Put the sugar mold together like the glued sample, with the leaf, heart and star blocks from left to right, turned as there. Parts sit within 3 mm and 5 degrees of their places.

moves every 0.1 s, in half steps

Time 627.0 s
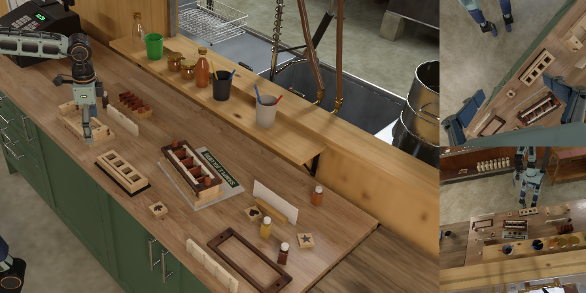C537 R406713557500600501487499599138e321633533

hold
B501499501
B503497503
B506493506
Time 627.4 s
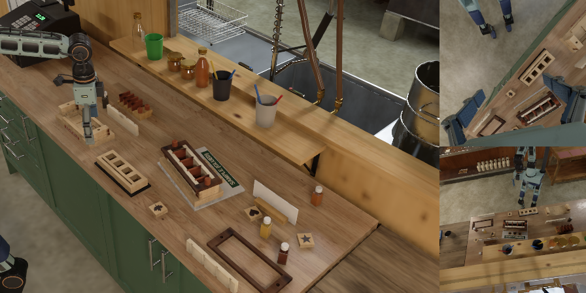C537 R406713557500600501487499599138e322633533

B510490509
B514487513
B517484516
B519480518
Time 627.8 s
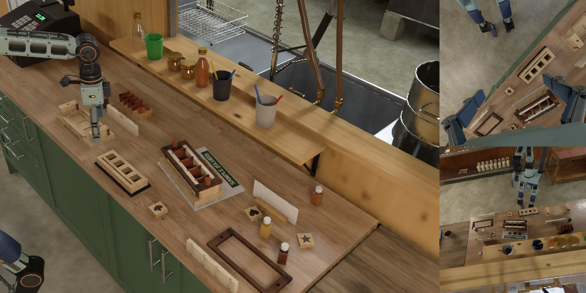C537 R412713557500600501483499599138e327633530

B522477520
B525476523
B528474526
B530471528
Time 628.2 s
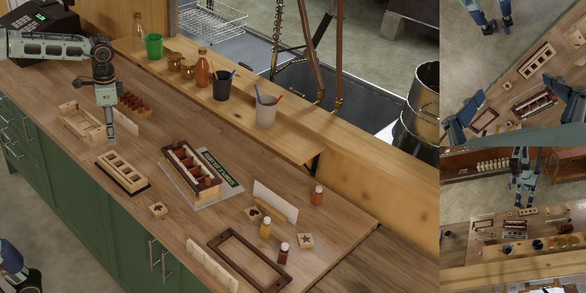C537 R422713557500600501476499597138e339633524

B532468530
B533467531
B535466533
B537465534
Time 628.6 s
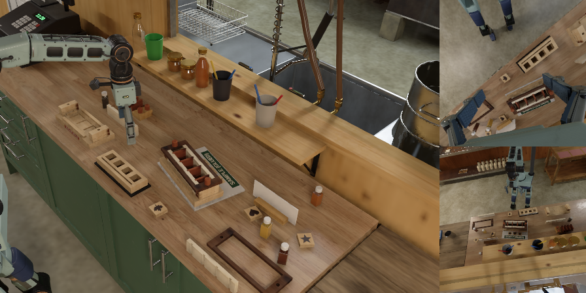C537 R435713558500600501466499594138e355633517

B538464535
B539463536
B539462536
B539462536
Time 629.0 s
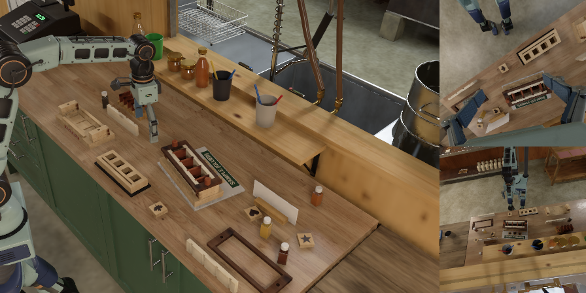C537 R449713561500600501456499590138e375633512

B539462537
B539462537
B539463535
B537465534
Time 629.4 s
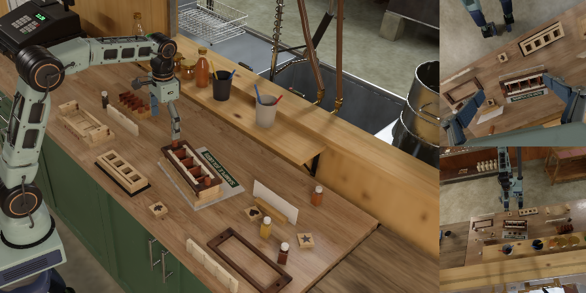C537 R464713565500600501447499585138e395633508

B536466533
B534467532
B533468530
B530470529
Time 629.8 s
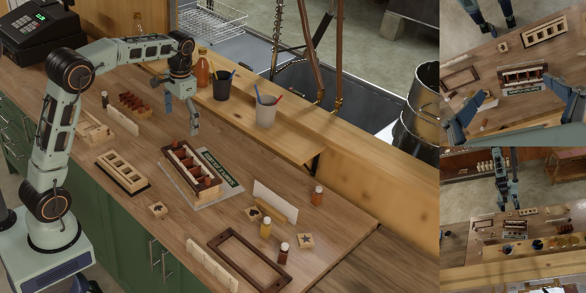C537 R476713570500600501439499579138e413633507

B528472527
B526475524
B523477521
B520480519
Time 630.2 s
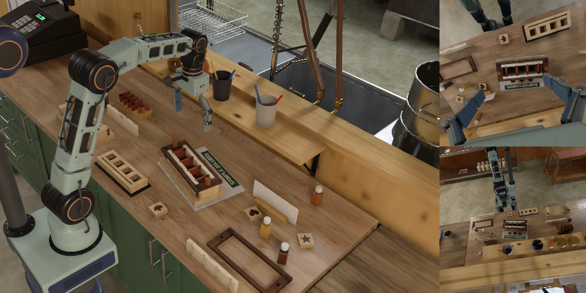C537 R484713575500600501434499575138e427633507

B517483516
B514486513
B511489510
B508492507
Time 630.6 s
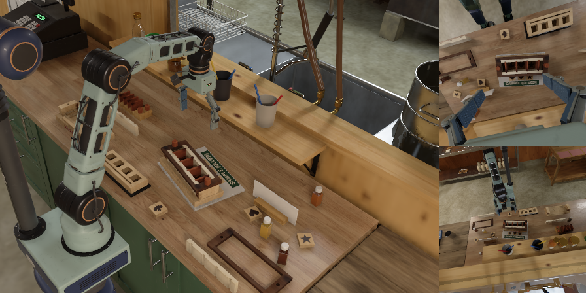C537 R489713577500600501431499572138e434633508

B504496504
hold
hold
hold
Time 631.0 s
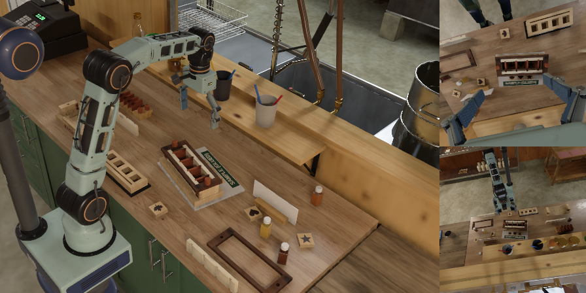C537 R489713578500600501430499572138e435633508

hold
R530514480500504500460
R560528460500510500460
R584540444500514500460
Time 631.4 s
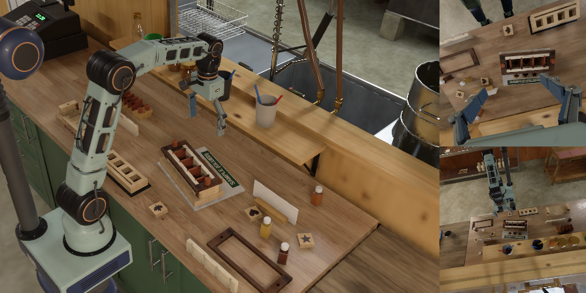C537 R497716572500600501434499575121e437634508

R594544436500516500460
R596546434500520500460
R600546434500522500460
R598546434500522500474
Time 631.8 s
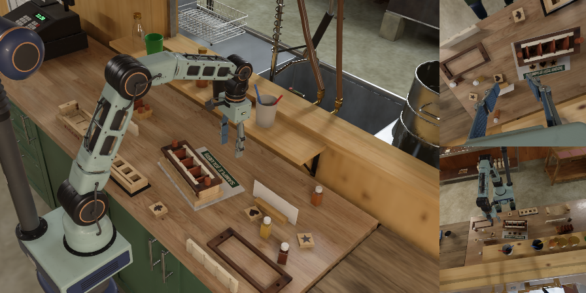C537 R519727558499600501446499584064e447637508

R598546436500524498500
R598546434498524498500
R600546434498524498500
R600546434500524498500
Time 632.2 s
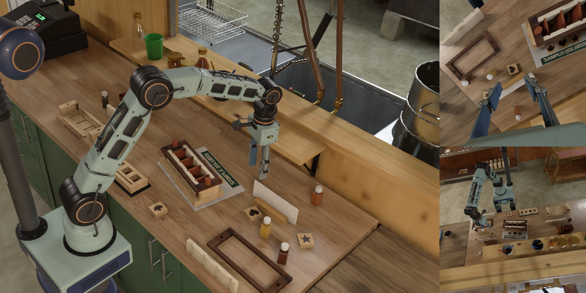C537 R540737543499600500462500593060e461644510

R598544436500524498500
R598546434500524498500
R598548434500524498500
R598550436500522498500
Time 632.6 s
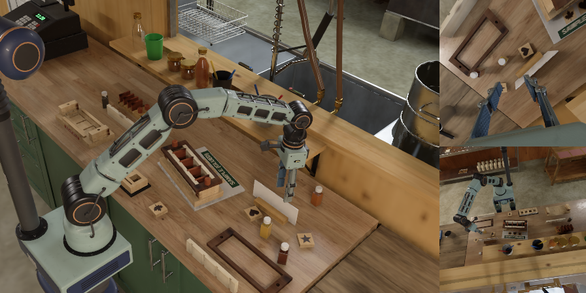C537 R562747529499600500479500598060e477657508

R594554438500520498500
R588570444500516498500
R574580452500512498500
R550582468500508498500
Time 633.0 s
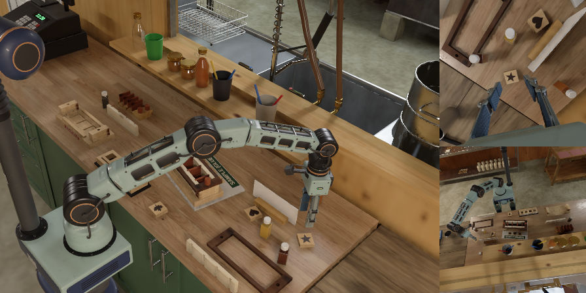C537 R579762517499600500490500600060e493677504

R524574486
R508552498
R502534502
R500518502
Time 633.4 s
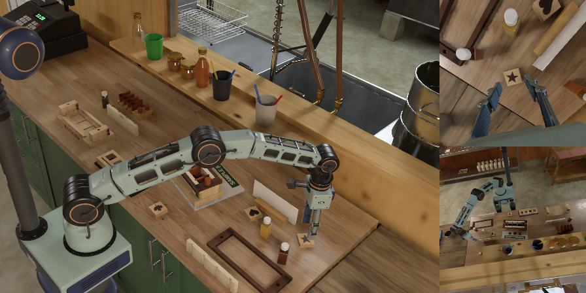C537 R581773516499600500491500600060e496685503

R500512502
R500506500
R500506500
hold
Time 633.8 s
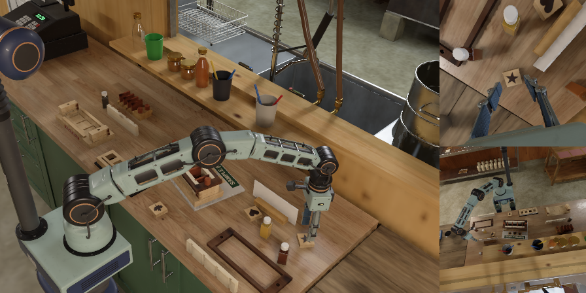C537 R581774516500600500491500600060e497685503

R500502500
hold
hold
R500518500
R502536500500498500500
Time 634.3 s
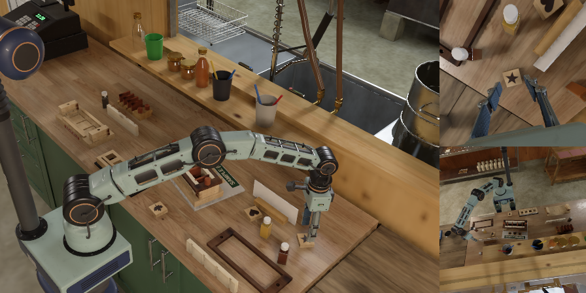C537 R581776516500600500491500600060e497686503

R500542500
R500534500
R500524500
R500514500
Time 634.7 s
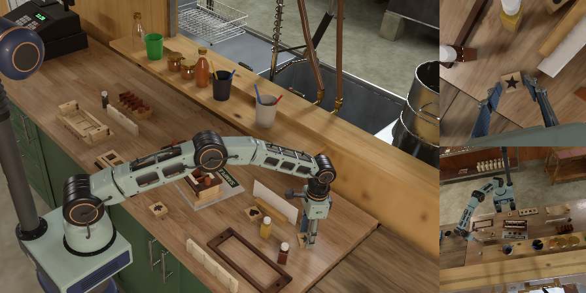C537 R581783516500600500490500600060e498689503

hold
R500500500
hold
R500500500500500500477
hold
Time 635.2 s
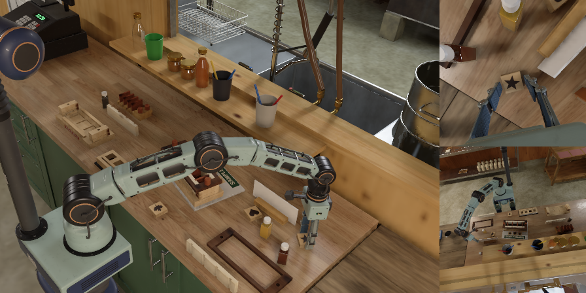C537 R581784516500600500490500600060e498689503

R500500500
hold
hold
hold
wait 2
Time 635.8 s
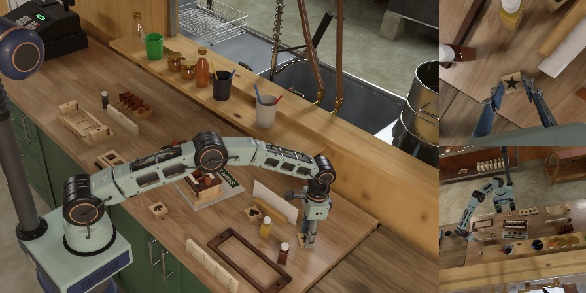C537 R581784516500600500490500600048e498689503

R500464500
R500426500
R490396506
R478392512
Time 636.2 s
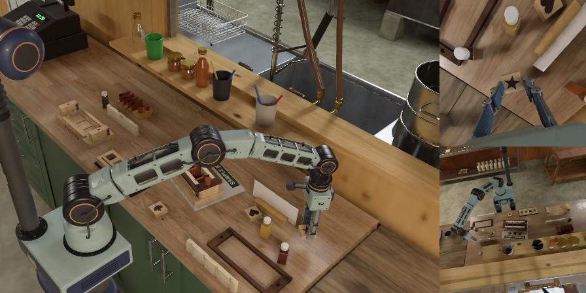C537 R581771517500600500490500600048e495683503

R454402528500504500500
R430430542500510502500
R410460556500512502500
R400482562498514502500
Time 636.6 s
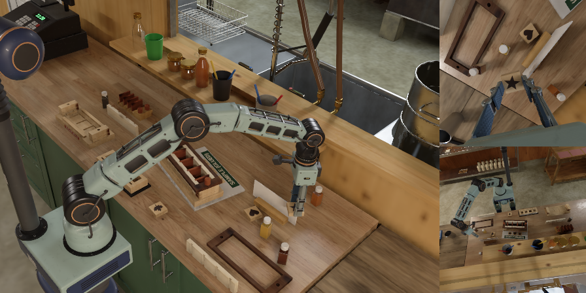C537 R567754525500600501496500600048e483664507

R394494564498518502500
R392498566500518502500
R394500566500518502500
R396500564500520502500
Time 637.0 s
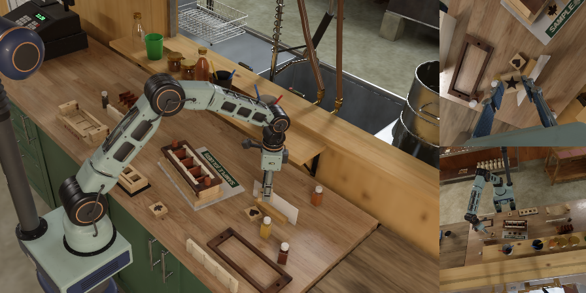C537 R544754539501600500509500600048e467650513

R396500564500520502500
R394500564500520500500
R394500564500518500500
R396498562500516502500
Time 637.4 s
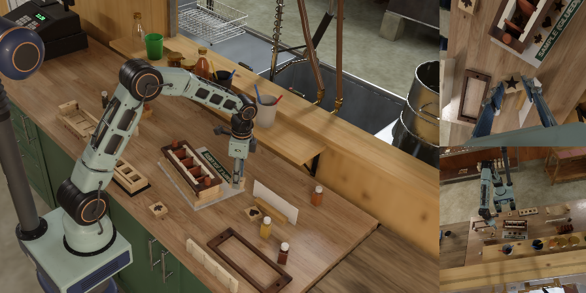C537 R521754553501600500524500597048e452642516

R398500562500516502500
R406500558500514502500
R428500544500510502500
R452500530
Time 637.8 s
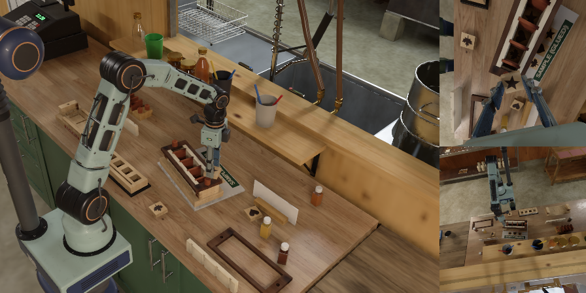C537 R501754565501600500534500594048e442639518

R476500514500502502500
hold
hold
hold
